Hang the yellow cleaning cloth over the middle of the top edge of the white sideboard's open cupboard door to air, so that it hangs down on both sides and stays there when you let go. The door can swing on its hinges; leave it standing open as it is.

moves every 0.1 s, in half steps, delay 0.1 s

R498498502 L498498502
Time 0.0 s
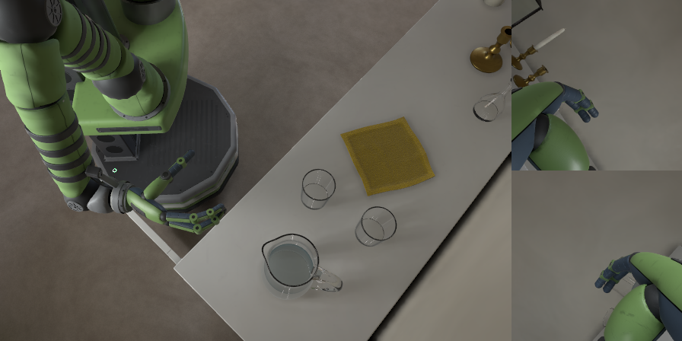C567 R474683320589496546546494411118t515472641i523610644m506610644e417606356 L555691458492493401401513507118t515527641i523390644m506390644e481627537

Ri499500500m500498500
Ri497500500m499475497
Ri495500500m498442479
Ri494500500m500432451
Ri495500500m502453449
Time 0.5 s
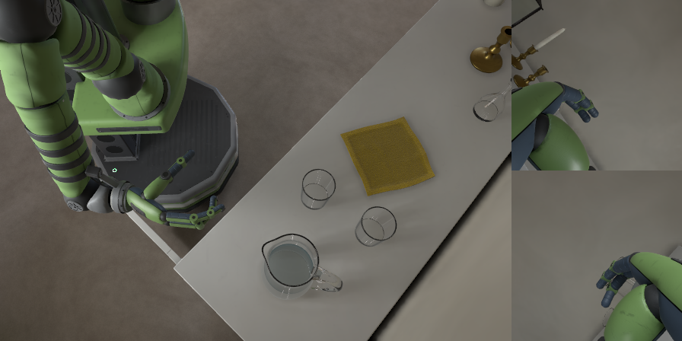C567 R474683320589496546546494411101t515472641i519610644m504566632e417606356 L555691458492493401401513507118t515527641i523390644m506390644e481627537

Rm502481461
hold
Rm500499492
hold
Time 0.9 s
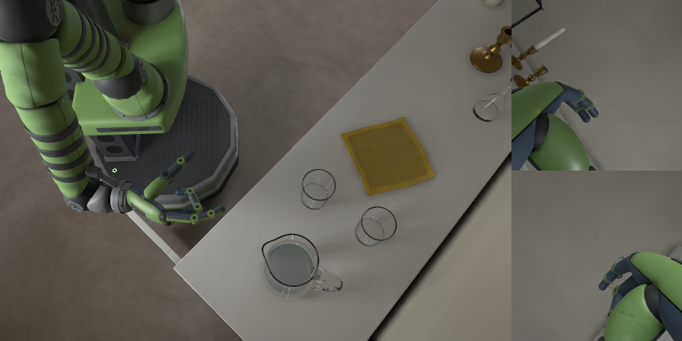C567 R474683320589496546546494411085t515472641i515610644m506534583e417606356 L555691458493493401401513507118t515527641i523390644m506390644e481627537

hold
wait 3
Re492500500
hold
R498498502
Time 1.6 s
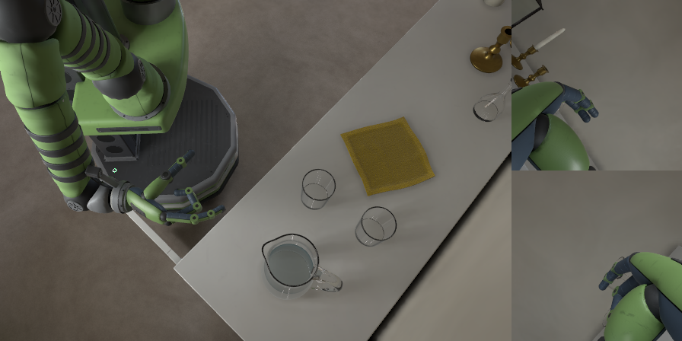C567 R474683320589496546546494411085t515472641i515610644m506534581e417606356 L555691458493493401401513507118t515527641i523390644m506390644e481627537

hold
Re490500500
hold
hold
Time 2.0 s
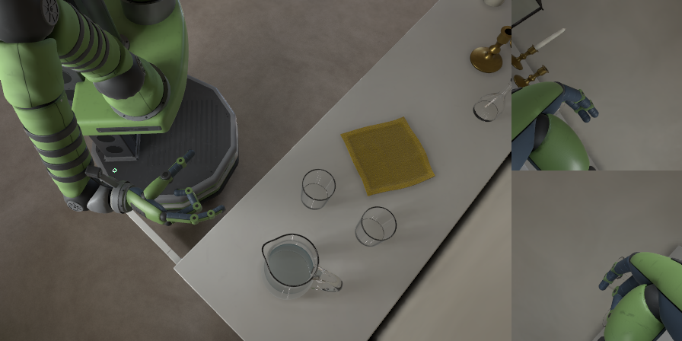C567 R474683320589496546546494411085t515472641i515610644m506534581e416606356 L555691458493493401401513507118t515527641i523390644m506390644e481627537

Re487500501
hold
Re485500501
hold
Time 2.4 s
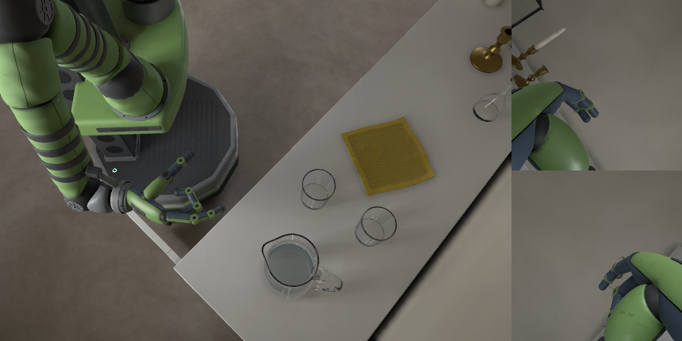C567 R474683320589496546546494411085t515472641i515610644m506534581e414606356 L555691458493493401401513507118t515527641i523390644m506390644e481627537

Re483500502
hold
Re477502503
Re475502503
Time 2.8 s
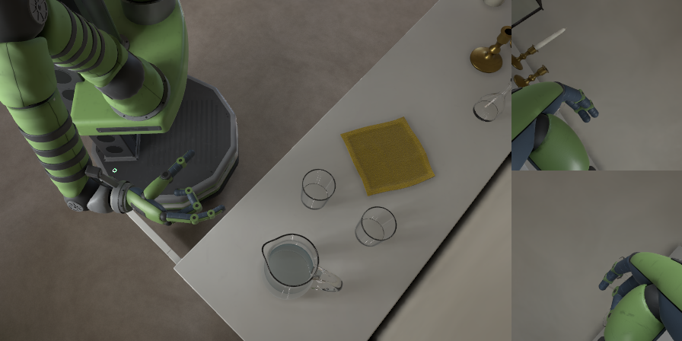C567 R474683320589496546546494411085t515472641i515610644m506534581e412606356 L555691458493493401401513507118t515527641i523390644m506390644e481627537

Re469502501
Re465502502
Re458504503
Re448506505
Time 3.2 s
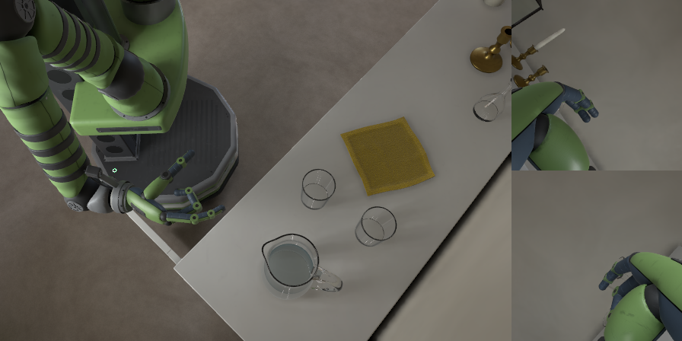C567 R474683320589496546546494411085t515472641i515610644m506534581e408606357 L555691458493493401401513507118t515527641i523390644m506390644e481627537

Re436510504
Re423514505
Re413518505
Re406524506
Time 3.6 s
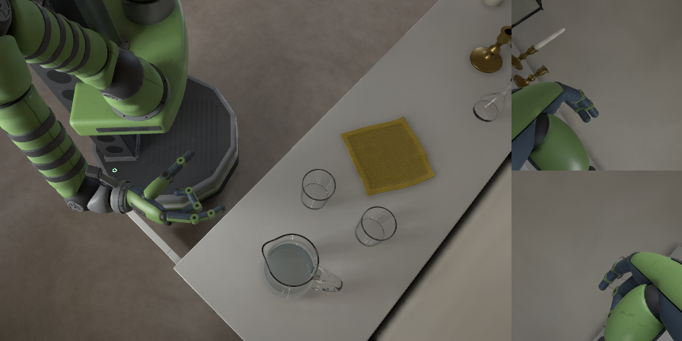C567 R474683320589496546546494411085t515472641i515610644m506534581e398608357 L555691458492493401401513507118t515527641i523390644m506390644e481627537

Re403530505
Re401536504
Re401542504
Re401548504
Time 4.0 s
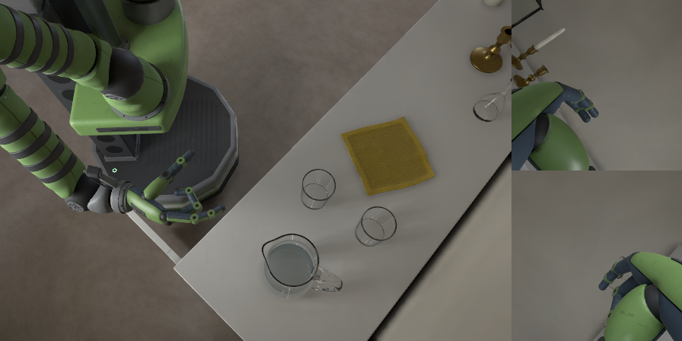C567 R474683320589495546546494411085t515472641i515610644m506534581e383612358 L555691458492493401401513507118t515527641i523390644m506390644e481627537

Re403552505
Re407558504
Re411562505
Re413566503
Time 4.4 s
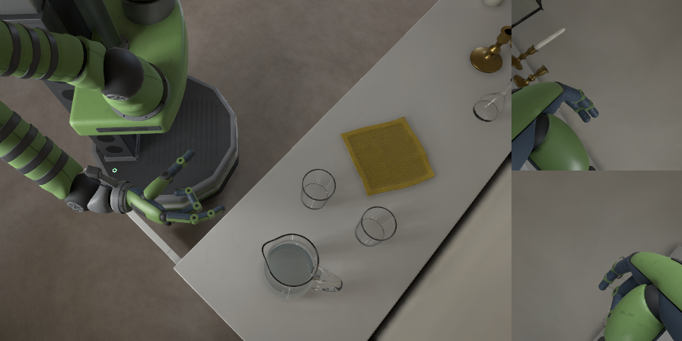C567 R474683320589495546546494411085t515472641i515610644m506534581e366620358 L555691458492493401401513507118t515527641i523390644m506390644e481627537

Re418570502
Re420574501
Re424578500
Re429582498
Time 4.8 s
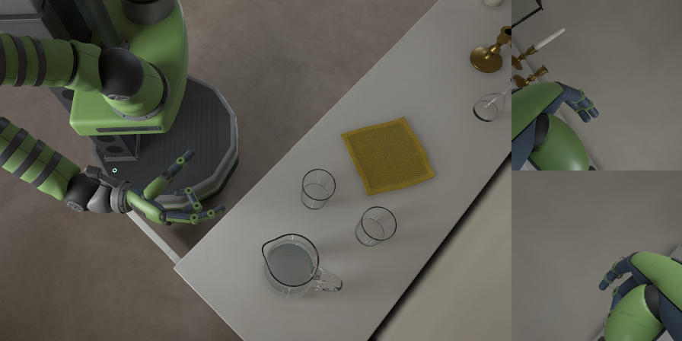C567 R474683320589495546546494411085t515472641i515610644m506534581e352632358 L555691458492493401401513507118t515527641i523390644m506390644e481627537

Re434584500
Re439586499
Re445588498
R506496501498500502500t500505502i500495500e461574491
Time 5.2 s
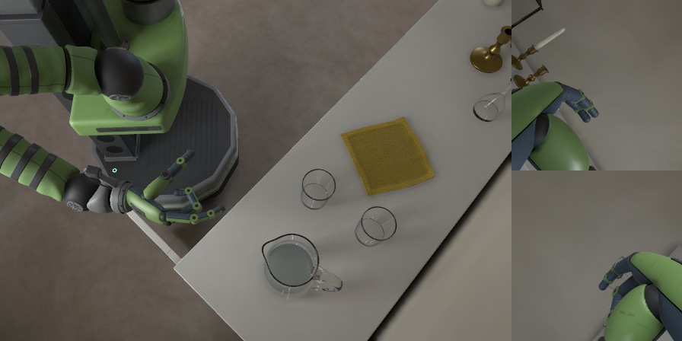C567 R474683320589496546546494411085t515472641i515610644m506534581e341646358 L555691458493493401401513507118t515527641i523390644m506390644e481627537

R524494503497498505500t500510502i500489500e486542480
R550490507496494509500t500512502i500488500
R579484512493490515500t500509503i500488500
R603480515489488520500t500509501i500488500
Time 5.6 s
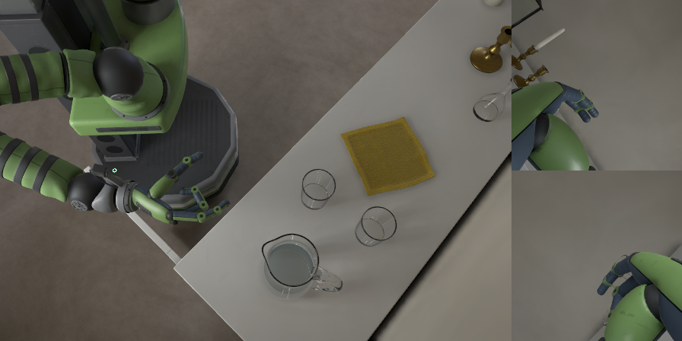C567 R479683321588499548548494412068t515483643i515599644m506534581e337655355 L555691458493493401401513507118t515527641i523390644m506390644e481627537

R623476517488486524500t500509500i500488500
R635476520488486526500t500505498i500488500
R641476521488486526500t500503499i500489500
R640482525486488526500t500501497i500495500
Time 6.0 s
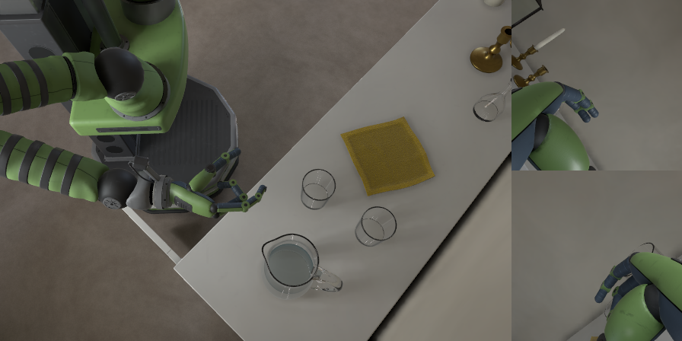C567 R499680324583514555556495417055t515488646i515583644m506534581e350647342 L555691458493493401401513507118t515527641i523390644m506390644e481627537

R639490529486492526500t500507499i500496500
R634502534488496524500t500509501e662392491
R625512538489500522500t500511502e672386520
R618520539492502519500t500506502i500492499m500500499e677390544
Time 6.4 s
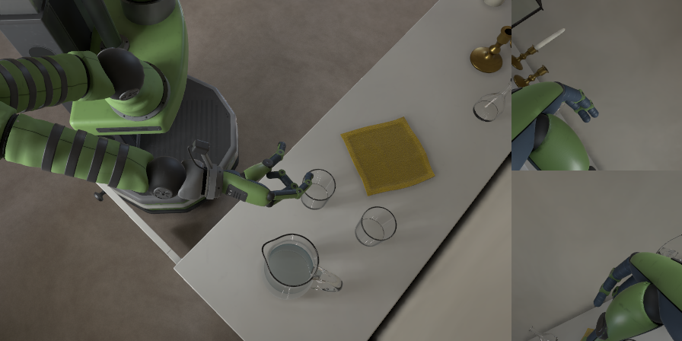C567 R522680328576530557561498420044t515497644i515578644m506534581e375631335 L555691458493493400401513506118t515527641i523390644m506390644e481627537

R615532544492506519500t500501500i500499500m500499500e685396564
R610540547492510517500t500502500i500499500m500499500e681414569 L498498502
R591538543493512515500t500503500i500504500e655436567
R568534534493512511500i500502500e626452567
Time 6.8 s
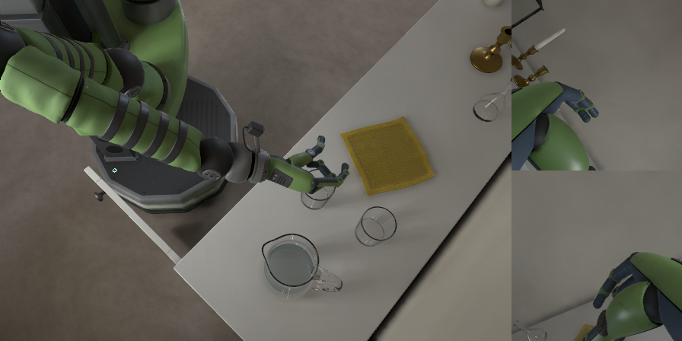C567 R541687336574540554558501419038t516501645i515575644m506534581e404614342 L555691458493493400401513506118t515527641i523390644m506390644e481627537

R553528528494510507500e614460577
R548528525496510507500t499501500e624462604
R553528530496510507500e643464632
R558534533496512507500
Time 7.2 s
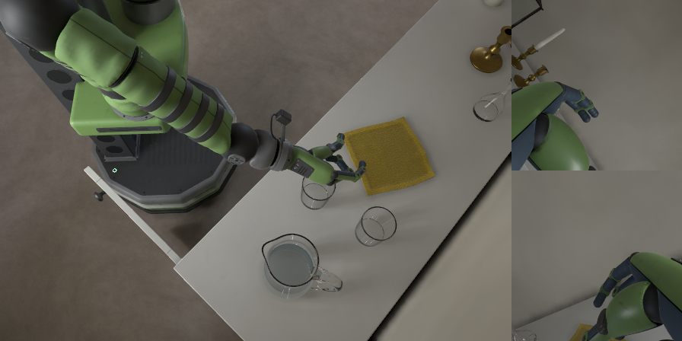C567 R551692340575546548554502416038t516503645i515577644m506534581e425607354 L555691458493493401401513506118t515527641i523390644m506390644e481627537

R563542541494514507500
R572556545494516509500
R582566553493518511500
R586570556493520511500
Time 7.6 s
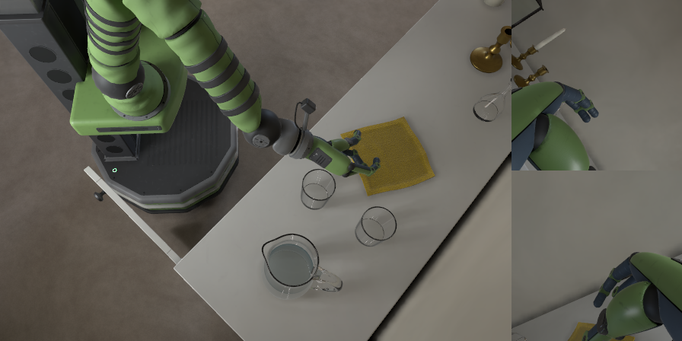C567 R562700346576550541547501412038t515503645i515577644m506534581e449605377 L555691458493493401401513506118t515527641i523390644m506390644e481627537

R580566553494520509500
R571558549494518509500e604566638
R568554546494518509500e598582651
R568554544494516509500e591600664
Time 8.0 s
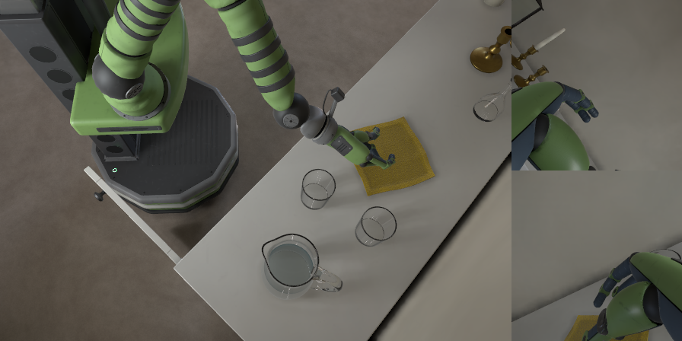C567 R576711354577556531537501407038t515503645i515577644m506534581e470613400 L555691458493493401401513506118t515527641i523390644m506390644e481627537

R563548541496516507500e576600646
R550538532497512505500e553586610
R530522521e530556566
R514510509498504502500e515530534
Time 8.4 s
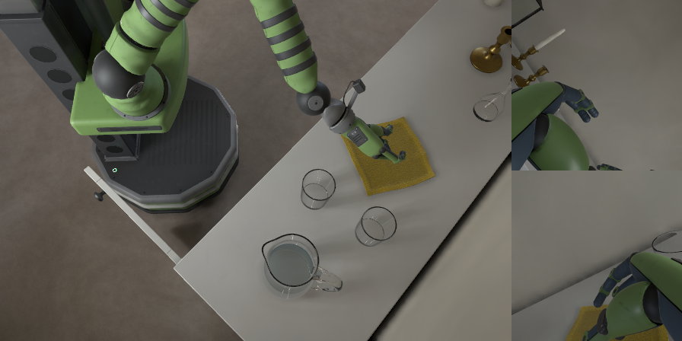C567 R586720360576560524530500404038t515503645i515577644m506534581e483628424 L555691459493493401401513506118t515527641i523390644m506390644e480627537

hold
hold
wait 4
R496498499
hold
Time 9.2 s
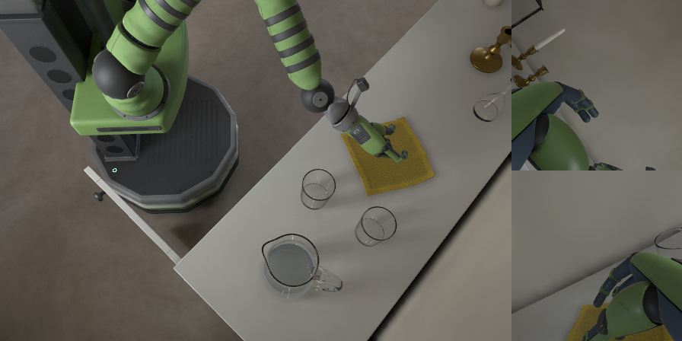C567 R587720361576561523529500404038t515503645i515577644m506534581e485632428 L555691459493493401401513507118t515527641i523390644m506390644e480627537

hold
hold
R512508503e514520511
R527520508e528542523
R546538514e543570538
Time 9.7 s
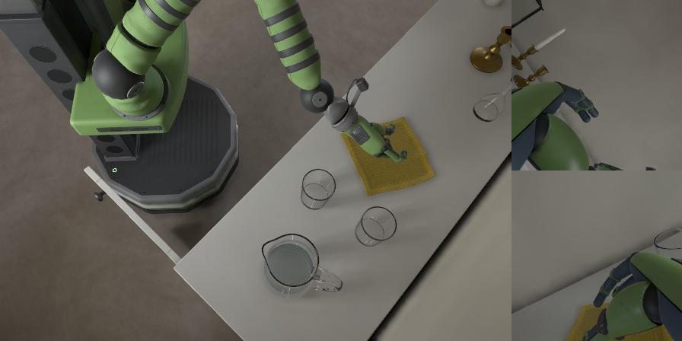C567 R587721361576560523528500404038t515503645i515577644m506534581e485632428 L555691458493493401401513507118t515527641i523390644m506390644e480627537

R559550519e552590544
R565554521e551602546
R564554518e548602541
R550544515e536586533
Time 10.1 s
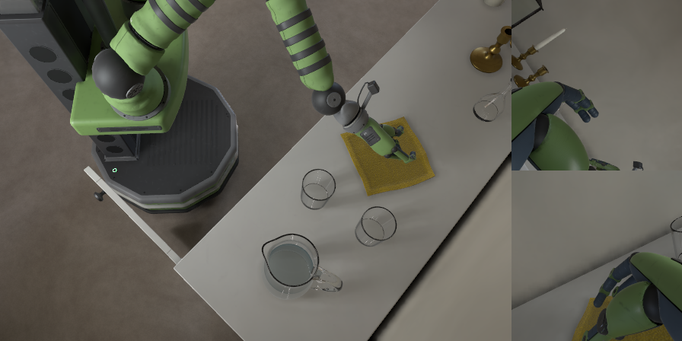C567 R596728363576561523529500404038t515503645i515577644m506534581e492645435 L555691459493493401401513506118t515527641i523390644m506390644e481627537

R536536512e526566522
R523526507e517550516
R517522506e513542513
R512522503e513542513
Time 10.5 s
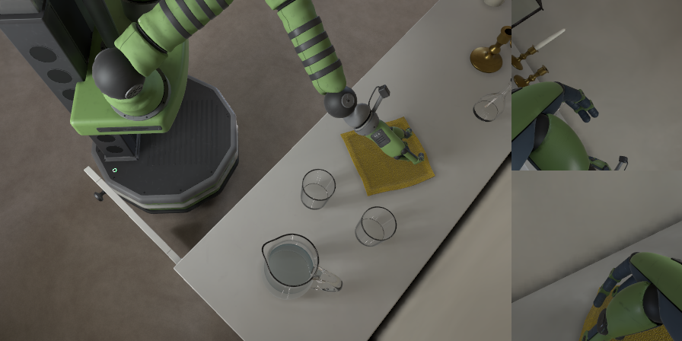C567 R604735366576561523529500404038t515503645i515577644m506534581e497657439 L555691459493493401401513506118t515527641i523390644m506390644e480627537

R508524502e511540513
R506526501e511544513
R504524501e510542512
R502516500e506530510
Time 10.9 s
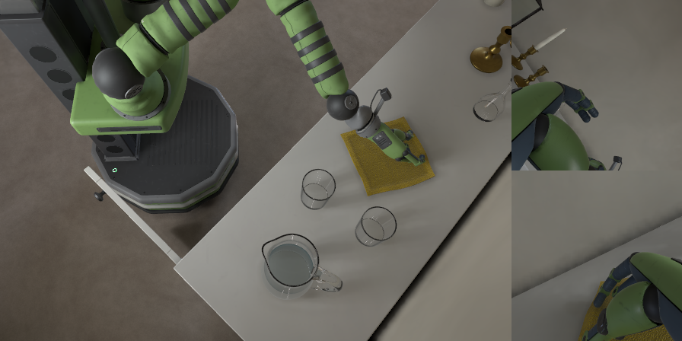C567 R606739366576561523529500404038t515503645i515577644m506534581e499663441 L555691459493493401401513507118t515527641i523390644m506390644e480627537

Re505518503
Rt498501500
Rt498502500
Rt497502500
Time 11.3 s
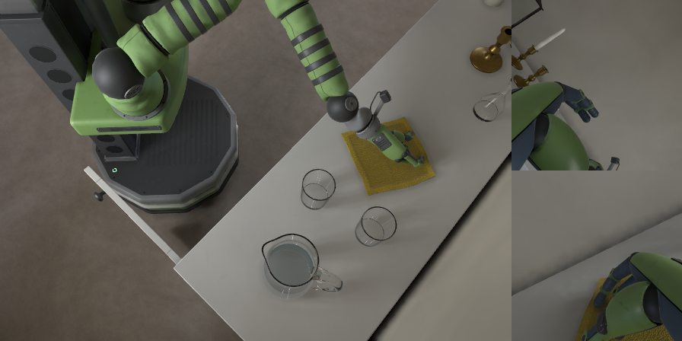C567 R606741366576560523529500404037t517503645i516577644m506534581e500666442 L555691459493493401401513507118t515527641i523390644m506390644e480627537

Ri499501500
Rt498505500i500496500
hold
Rt498505500i500496500
Rt497505500i499496500
Rt497505500i499496500
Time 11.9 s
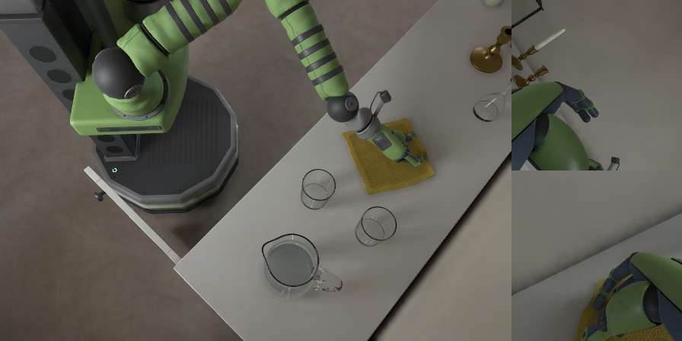C567 R606741366576560523529500404031t518507646i516574644m506534581e500667442 L555691459493493401401513507118t515527641i523390644m506390644e481627537

Rt497505500i499496500
Rt497505500i500496500
Rt497505500i500496500
Rt497505500i500496500
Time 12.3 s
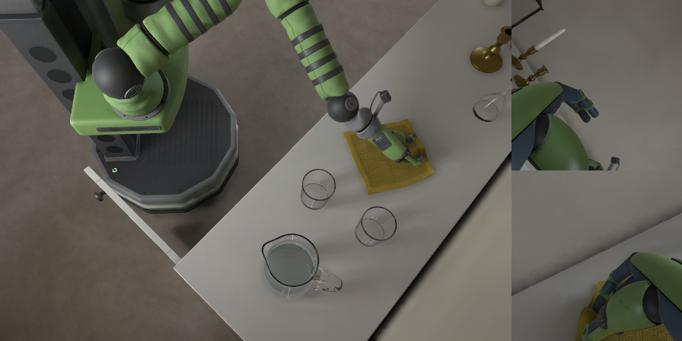C567 R606741366577560523529500404025t518512646i515570644m506534581e500667443 L555691459493493401401513507118t515527641i523390644m506390644e481627537

Rt497505500i500496500
Rt497505500i500496500
Rt497505500i500496500
Rt497505500i500496500
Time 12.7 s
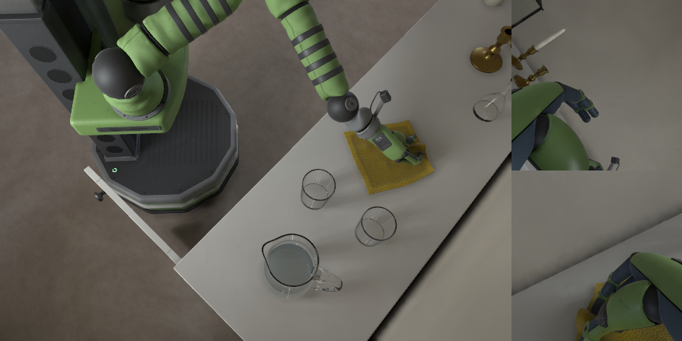C567 R606741366577560523529500404019t518515647i516565644m506534581e500667443 L555691459493493401401513507118t515527641i523390644m506390644e481627537

Rt497505500i500496500
Rt497505500i500496500
Rt497505500i499496500
Rt497505500i499496500
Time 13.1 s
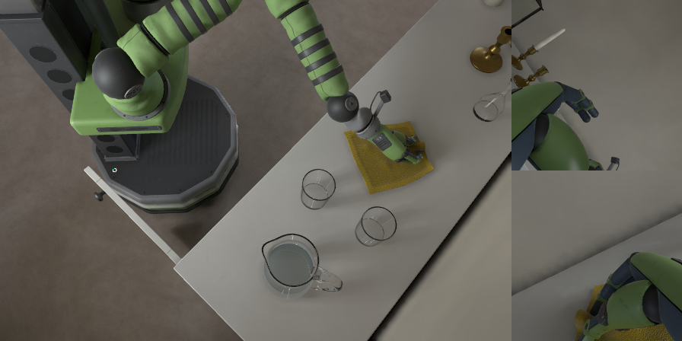C567 R606741366577560523529500404014t518518647i516561644m506534581e500667443 L555691459493493401401513507118t515527641i523390644m506390644e481627537

Rt497505500i500496500
R498504500t497505500i500495500
Rt497505500i500495500
Ri499495500
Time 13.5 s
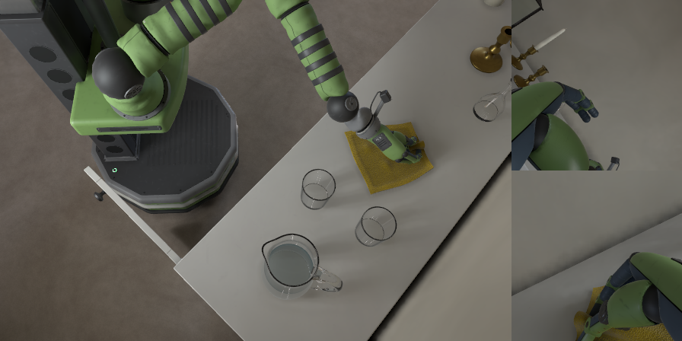C567 R606741366577560523529500404009t518521647i516557644m506534581e500667443 L555691459493493401401513507118t515527641i523390644m506390644e481627537

Rt497505500i499495500
Ri500495500
Rt497505500i500495500
Ri500495500
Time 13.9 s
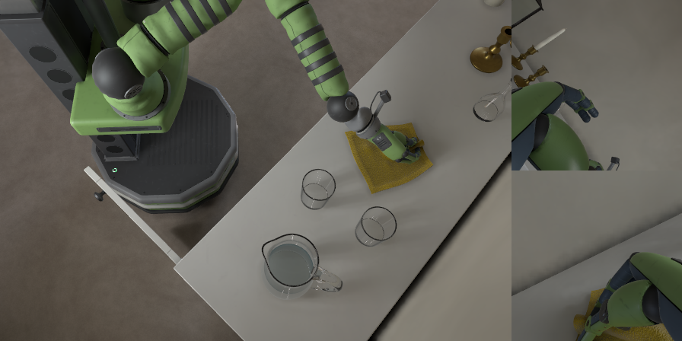C567 R606740366577560523529500404004t518523647i515551644m506534581e500667443 L555691459493493401401513507118t515527641i523390644m506390644e481627537

Ri500495500
Rt497505500i500494500
Ri500494500
Rt497501500i500498499
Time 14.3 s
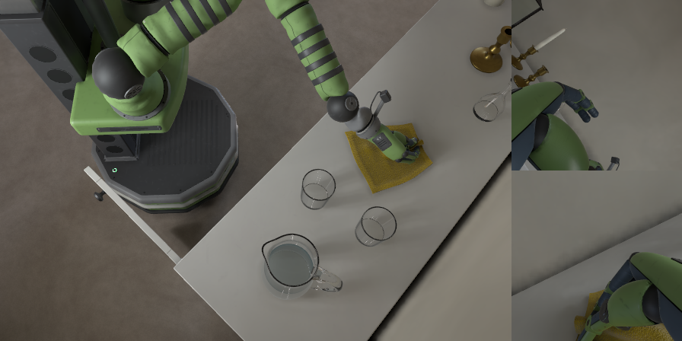C567 R606740366577560523529500404001t517524647i515546645m506534581e500667443 L555691459493493401401513507118t515527641i523390644m506390644e481627537

Rt498514500i502486493m500500498
Rt499528498i504476486m500500496
Rt500538495i506469480
Rm500500496
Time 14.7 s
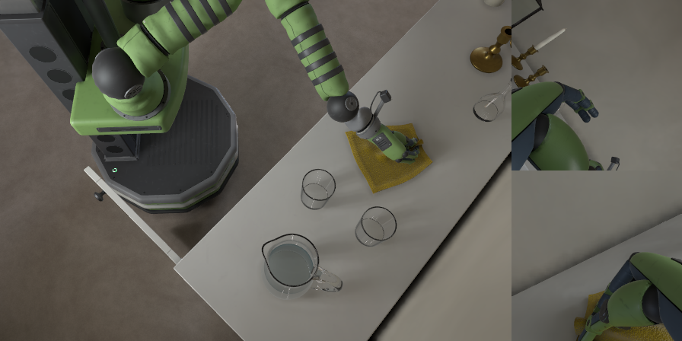C567 R606740366577560523529500404000t517525647i515544644m506534579e500667443 L555691459493493401401513507118t515527641i523390644m506390644e481627537

R498502500m501500496e501510504
Re501512506
R498500500m500500496e502520509
Rm500500496e500514508
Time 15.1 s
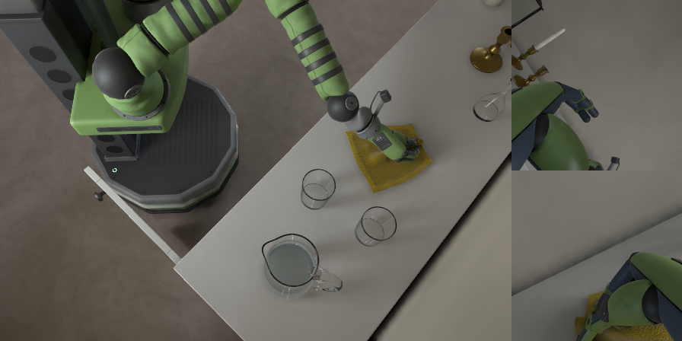C567 R606740366577560523528500404000t517526647i515544644m507535577e500667443 L555691459493493401401513507118t515527641i523390644m506390644e480627537

R498500500
R496490499m500500496
R494474499
R492458498500502500500m500500496
